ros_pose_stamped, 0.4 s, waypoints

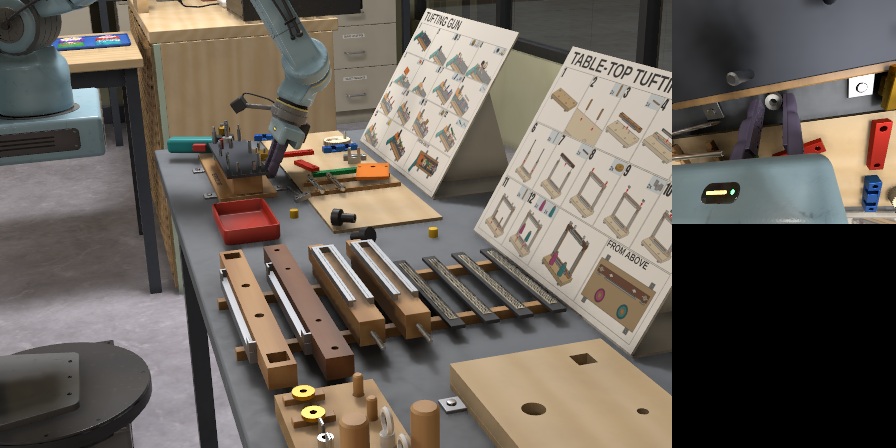R 475 -262 771, -41 0 -91, 0 100 0, 23. Base. Camera 188 -1858 1218, 23 91 -33, 96 -26 -4
pose: {position: {x: 0.4746, y: -0.2620, z: 0.7711}, orientation: {x: 0.000, y: -0.978, z: -0.001, w: 0.208}}
gripper: {position: 0.0230}
base: {forward: 0.0000, left: 0.0000, turn_left: 0.000}

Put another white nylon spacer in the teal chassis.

pose: {position: {x: 0.4752, y: -0.2642, z: 0.7671}, orientation: {x: 0.001, y: -0.978, z: -0.001, w: 0.207}}
gripper: {position: 0.0097}
